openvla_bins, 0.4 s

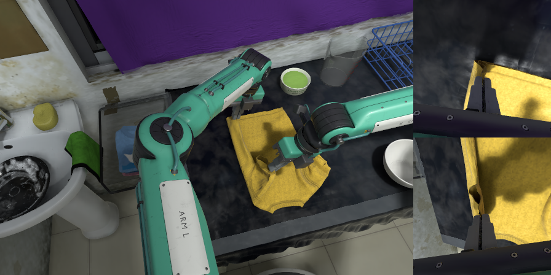R 185 79 753, -42 53 74, 87 -1 49, 2. L 97 -74 902, -14 56 82, 96 -12 24, 2. Base. Camera 1536, -6 -53 -85

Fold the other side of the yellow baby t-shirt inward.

145 133 144 120 116 138 6 135 130 135 123 113 137 4 128 128 128
